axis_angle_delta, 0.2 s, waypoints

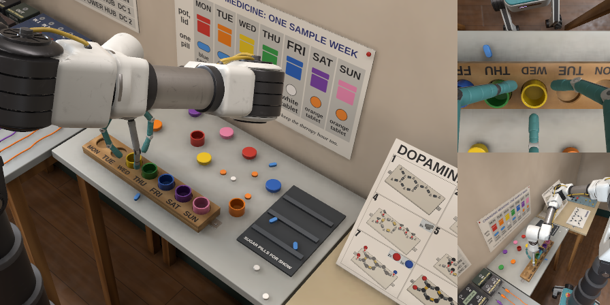R 409 -27 846, 0 0 -100, 64 77 0, 55, tips 0 -34 199, 30 17 199, -29 17 199. Base. Camera -352 -718 1805, 64 36 -68, 51 -86 2

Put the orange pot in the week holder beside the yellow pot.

position: 0.1 -3.3 3.1; rotation: -0.98 -0.06 0.18 0.2; gripper: 5.5; thumb: 0.0 0.1 0.0; index: 0.0 0.0 0.0; middle: 0.0 0.0 0.0
base: 0.0 -0.1 0.0
